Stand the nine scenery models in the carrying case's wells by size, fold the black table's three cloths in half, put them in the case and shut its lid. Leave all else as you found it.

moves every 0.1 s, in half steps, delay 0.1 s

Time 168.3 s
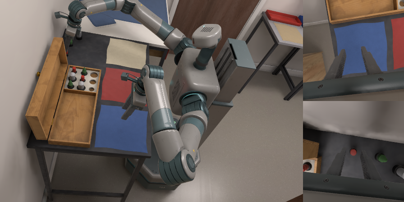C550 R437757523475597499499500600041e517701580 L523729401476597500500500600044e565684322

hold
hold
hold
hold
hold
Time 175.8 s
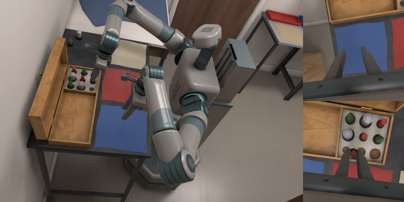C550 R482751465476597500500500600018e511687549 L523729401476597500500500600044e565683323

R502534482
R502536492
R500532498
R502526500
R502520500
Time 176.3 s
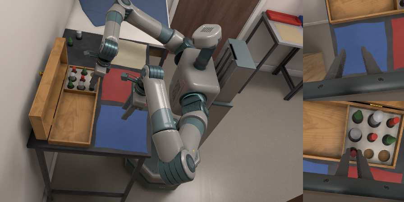C550 R482758461475597500500500600018e508691545 L523729401476597500500500600044e565683323

R502514500
Re500500500
hold
hold
hold
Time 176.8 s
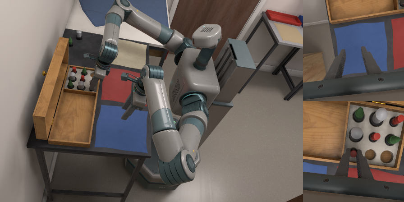C550 R482761460475597500500500600018e508692545 L523729401476597500500500600044e565684323

R502498502
R502498502500500500510
hold
hold
hold
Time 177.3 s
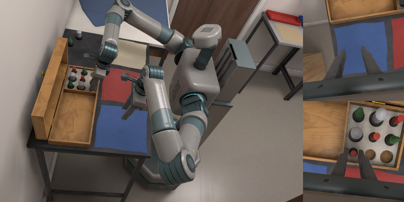C550 R482761461475597500500500600028e508692545 L523729401476597500500500600044e565684323

hold
hold
hold
hold
hold
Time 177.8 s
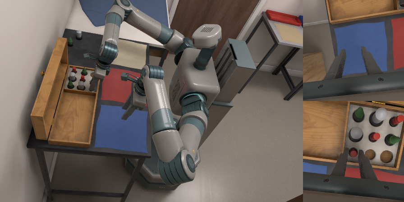C550 R482761461475597500500500600028e508692545 L523729401476597500500500600044e565684323

hold
hold
hold
R506490501
R508480502
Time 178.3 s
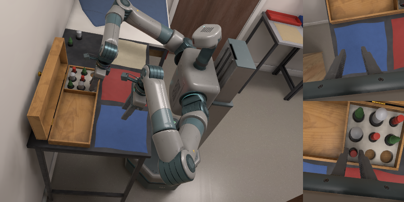C550 R482761461475597500500500600028e508692545 L523729401476597500500500600044e565684323

R514462503
R517450508500500502500
R515446528
R509450555500500502506
R501466584
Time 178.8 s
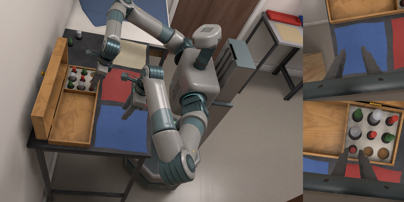C550 R484755461475597500500500600028e510688546 L523729401476597500500500600044e565684323

R494482605500500500510
R492492617
R491496621500500498514e532514611
R491498621e537514608
R489498620e541516607
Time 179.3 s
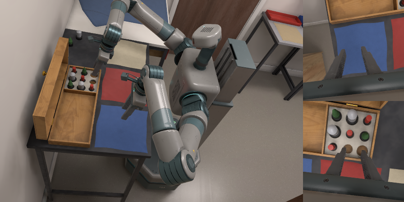C550 R483750481474597500500500600042e515688565 L523729401476597500500500600044e565684322

R484500617500500500500e541522598
R472500615e540524590
R458500610
R447498605502500500503
R441498604
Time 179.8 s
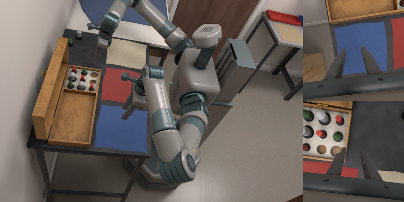C550 R477750507475597499500501600043e524693588 L524729401476597500500500600044e565683322

R439498604
R437498603
R436498601
R427498593
R421500584e504516511
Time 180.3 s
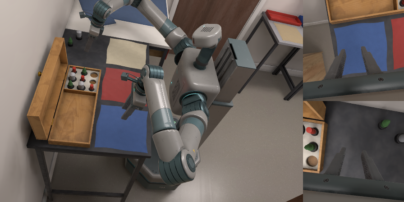C550 R465750525475597500499500600045e529697596 L523729401476597500500500600044e565683322

R417500573e496510499
R419500565e491508492
R425500556
R434500550
R445504539
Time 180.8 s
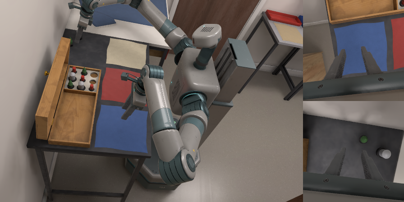C550 R449751540475597500500500600045e528699596 L523729401476597500500500600044e565683322

R457506532
R468510524
R478508518
hold
R495502505
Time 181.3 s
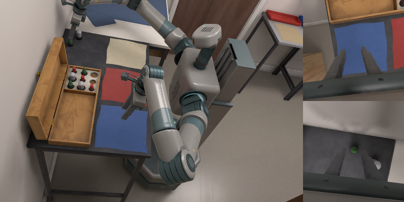C550 R440752547475597500500500600045e526701594 L523729401476597500500500600044e565683322

hold
hold
hold
hold
hold
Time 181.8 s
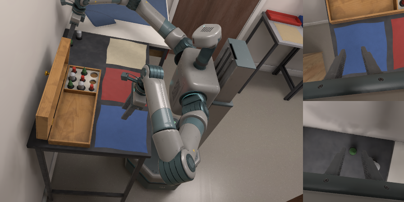C550 R439753547475597500500500600045e526702594 L523729401476597500500500600044e565683322

hold
hold
hold
hold
hold
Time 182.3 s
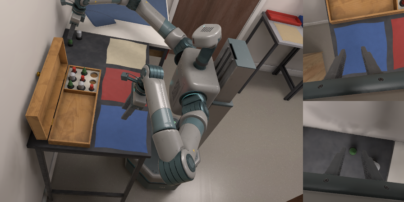C550 R439753547475597500500500600045e526702594 L523729401476597500500500600044e565683322

hold
hold
hold
hold
hold
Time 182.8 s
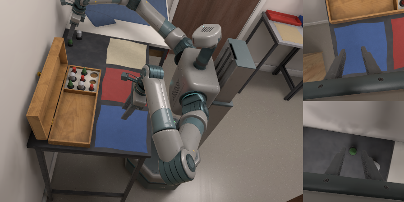C550 R439753547475597500500500600045e526702594 L523729401476597500500500600044e565683322

hold
hold
hold
hold
R502506500
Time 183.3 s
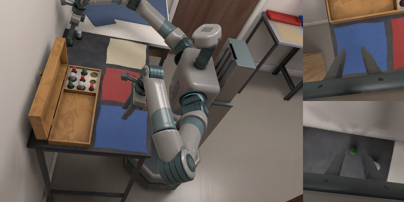C550 R439753547475597500500500600045e526702594 L523729401476597500500500600044e565683322

R502516500
R502530500
R502540498498500500500
R502544498
R502542500
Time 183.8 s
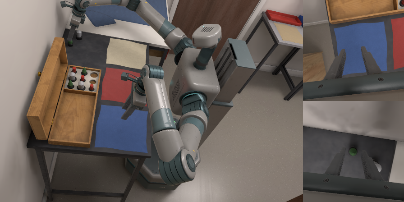C550 R439758547475597500500500600045e526705595 L523729401476597500500500600044e565683322

R502534500500500500500
R502528500
R502522500
R502514500
R502508500
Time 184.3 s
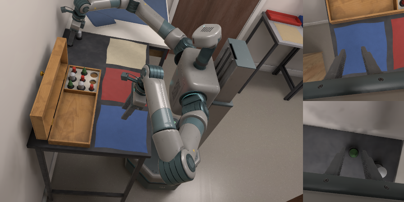C550 R439764547475597500500500600045e526707596 L523729401476597500500500600044e565683322

hold
hold
hold
hold
hold
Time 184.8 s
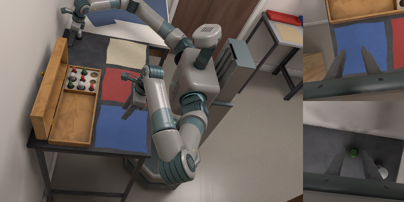C550 R439766547475597500500500600045e526708596 L523729401476597500500500600044e565683322

hold
R502498500500500500496
hold
hold
R502498500500500500496
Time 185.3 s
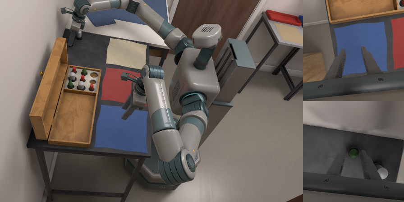C550 R439766547475597500500500600041e526708596 L523729401476597500500500600044e565683322

hold
R502498500500500500496
hold
R502498500500500500496
hold
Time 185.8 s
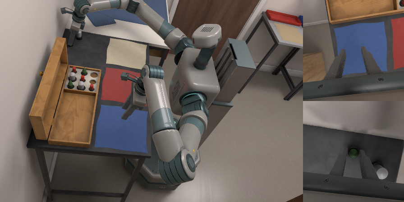C550 R439766547475597500500500600033e526708596 L523729401476597500500500600044e565683322

R502498500500500500496
hold
R502498500500500500496
hold
R502498500500500500496
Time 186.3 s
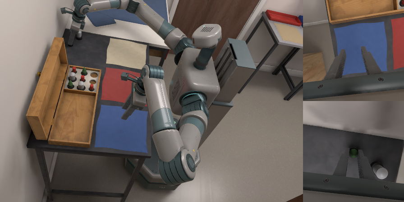C550 R439766547475597500500500600024e526708596 L523729401476597500500500600044e565683322

hold
hold
hold
hold
hold
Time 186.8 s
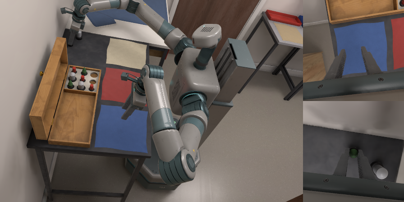C550 R439766547476597500500500600023e526708596 L523729401476597500500500600044e565683322

hold
hold
hold
R502488500
R502478500
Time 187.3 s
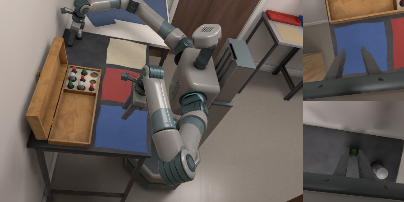C550 R439766547476597500500500600023e526708596 L523729401476597500500500600044e565683322

R502460498
R505446495
R516436483
R531438468e502464490
R548456449e504468493
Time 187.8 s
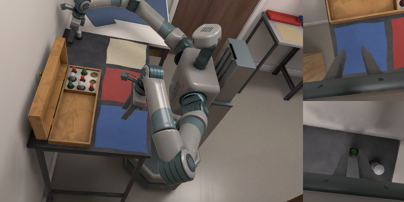C550 R440758547475597499500501600023e526705595 L523729401476597500500500600044e565683322

R558474437
R564490430
R564496428500500500500
R566498428
R567498426
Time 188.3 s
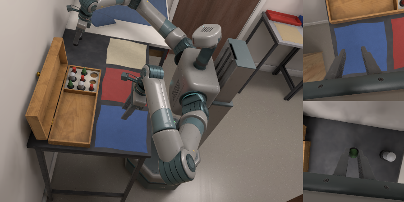C550 R450753535475597500500500600023e527700594 L523729401476597500500500600044e565684322

R567498426
R567498426
R566498428
R566498428
R567498426e484480468
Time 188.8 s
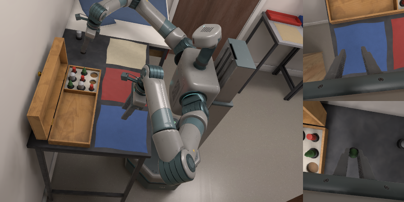C550 R463753520475597500500500600023e525697591 L523729401476597500500500600044e565684322

R567498426
R567500426
R564500428
R553498423
R540498418
